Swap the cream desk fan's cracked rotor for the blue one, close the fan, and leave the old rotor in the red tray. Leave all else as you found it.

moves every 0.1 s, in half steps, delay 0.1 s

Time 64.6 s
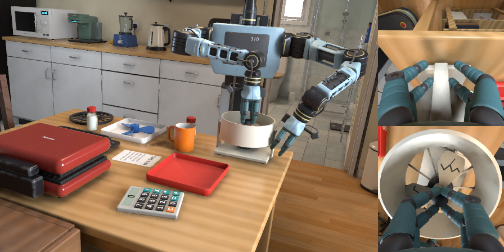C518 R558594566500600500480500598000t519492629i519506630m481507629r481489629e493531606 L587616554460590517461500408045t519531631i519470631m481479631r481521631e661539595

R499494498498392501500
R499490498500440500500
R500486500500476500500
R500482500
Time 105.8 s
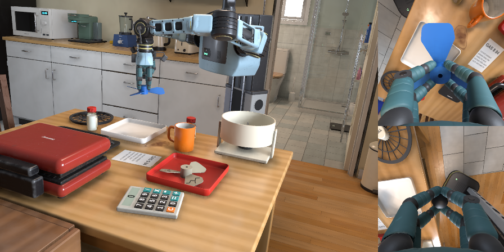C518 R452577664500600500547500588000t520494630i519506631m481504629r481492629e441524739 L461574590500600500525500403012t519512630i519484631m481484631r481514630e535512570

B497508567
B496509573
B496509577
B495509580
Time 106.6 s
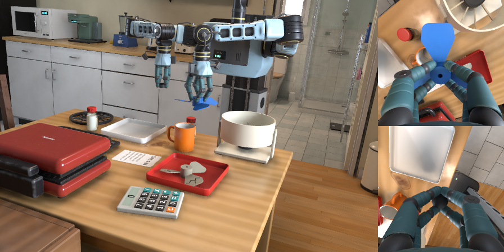C518 R478577617500600501504499600000t520494630i519506631m481504629r481492629e435524680 L519574555500600500565500424012t519512630i519484631m481484631r481514630e594512570

B496509574
B496508569
B496507563
B497506555
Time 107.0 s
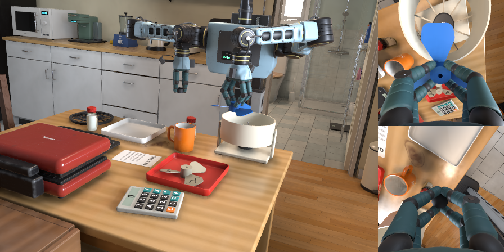C518 R497577601500600501483499599000t520494630i519506631m481504629r481492629e442524654 L549574549500600500579500439012t519512631i519484631m481484631r481514630e620512579

B498506547
B498505537
B499503527
B499502517
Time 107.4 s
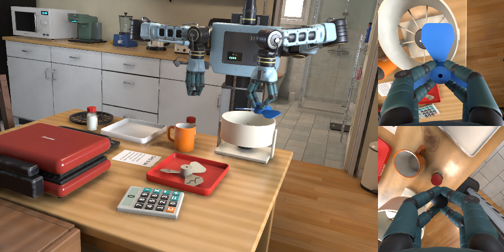C518 R509577594500600501472499596000t520494630i519506631m481504629r481492629e448524640 L567575548499600500586500448012t519512631i519484631m481484631r481514630e633512586

hold
hold
hold
hold
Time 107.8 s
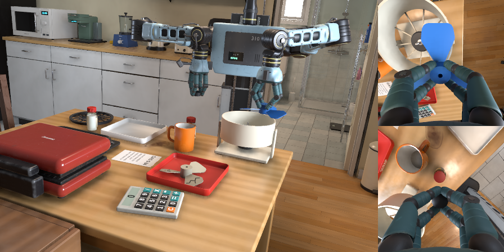C518 R510577593500600500471500596000t520494630i519506631m481504629r481492629e449524639 L568574548500600500586500449012t519512631i519484631m481484631r481514630e635512587

hold
L500498504
L493496520
L483498539
L469512567
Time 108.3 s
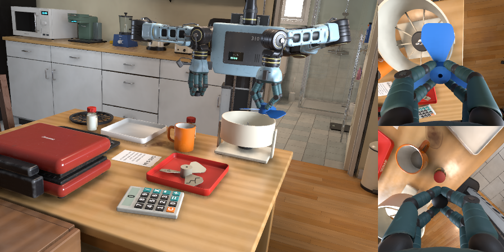C518 R510577593500600500471500596000t520494630i519506631m481504629r481492629e449524639 L568574549500600500586500449012t519512631i519484631m481484631r481514630e635511587

L457528586
L456536589
L464532575e481502497
L478522548
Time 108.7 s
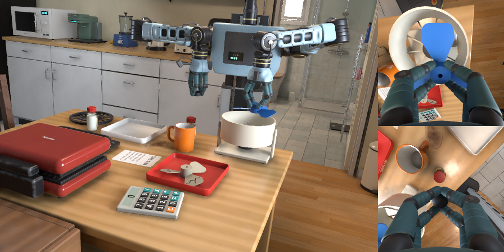C518 R510577593500600500471500596000t520494630i519506631m481504629r481492629e449524639 L561578562500600499586500449012t519512631i519484631m481484631r481514630e633512586

L489510526
hold
hold
hold
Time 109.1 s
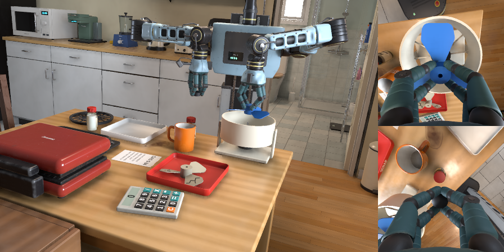C518 R510577593500600500471500596000t520494630i519506631m481504629r481492629e449524639 L559581566500600500586500449012t519512631i519484631m481484631r481514630e632511586

L502514499i501524488m501524488r501478489
L504530499
L502538499
L502536499
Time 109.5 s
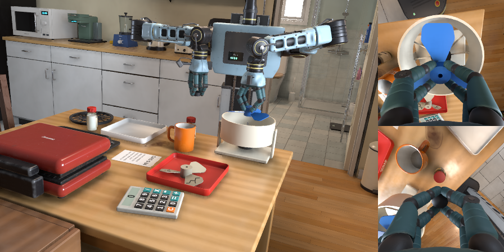C518 R510577593500600500471500596000t520494630i519506631m481504629r481492629e449524639 L559584566500600500586500449012t519512631i519484631m481484631r481514630e632513586

L503532501500500500500
L503530501
L501530502
L501532502
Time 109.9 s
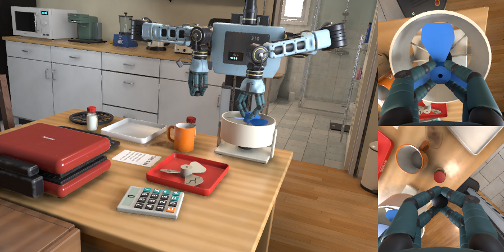C518 R510577593500600500471500596000t520494630i519506631m481504629r481492629e449524639 L559590566500600500586500449012t519512631i519484631m481484631r481514630e631516585

L501536502e492514497
L501540504e492514497
L501540502e492516497
L501538502i501524489m501524489r501479490e492518497
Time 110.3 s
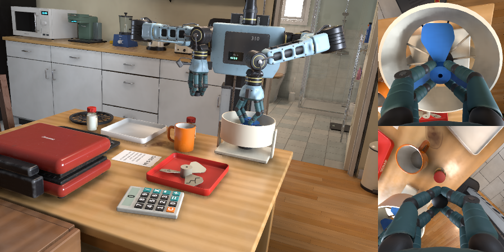C518 R510577593500600500471500596000t520494630i519506631m481504629r481492629e449524639 L559596566500600500586500449012t519512631i519484631m481484631r481514630e630518584

L503528501i501524488m501524488r501479489e495514498
Li501524488m501524488r501478489
Li501524488m501524488r501478489
Li501524489m501524489r501478490
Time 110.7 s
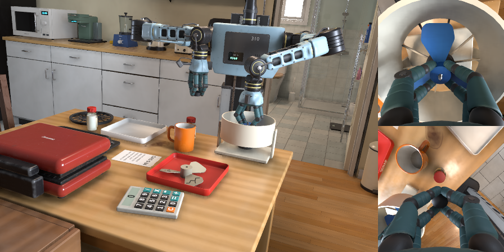C518 R510577593500600500471500596000t520494630i519506631m481504629r481492629e449524639 L559599566500600500586500449012t519512631i519484631m481484631r481514630e629520584

Li501524489m501524489r501478490
Li501524488m501524488r501478489
Lt499492497i501513495m501513495r501489495
L501498502t500499500i500499500m500499500r500500499
L501496502t500502500i500498500m500498500r500502500
L501494502t500504500i500496500m500496500r500504500
R513498495500498500500 L501480502t500512500i500491500m500490500r500510501
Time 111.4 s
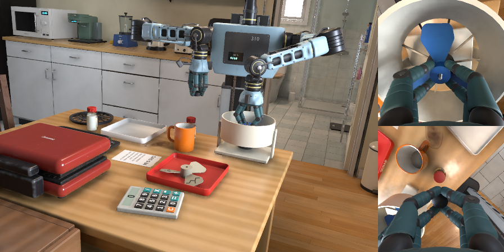C518 R510577593500600500471500596000t520494630i519506631m481504629r481492629e449524639 L559599566500600500586500449018t520515631i519481631m481481631r481517630e630520584

R534498484500494500500 L501458502t499519499i500483500m500483500r500518500
R563498468500486500500 L508430499500502500500t499514499i500489500m500489500r500512500
R591500452500478500500 L521408494498506501500t499506500i500495500m500496500r500506500
R612500442498470501500 L543402485493526505500e554458517
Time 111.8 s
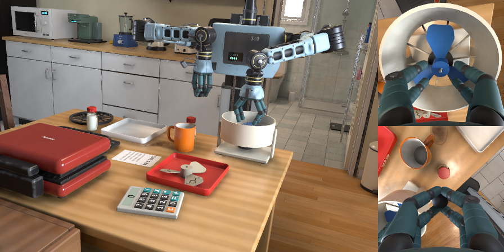C518 R517577589500600501465499594000t520494630i519506631m481504629r481492629e454524631 L560590565500600500586500448047t519532631i519468631m481469631r481530631e632516585

R625500435498466501500t499509496i500485492m500490495r500511495 L570416476487556512500i500501500e590468526
R630504432497466499500t499510496i500483491m500488494r500513494 L596440465482590520500t500499500e625492538
R632512432497466499500t499511495i500481490m500487493r500515493 L615466458479612528500e648520552
R629524435497466499500 L625492452481626533500
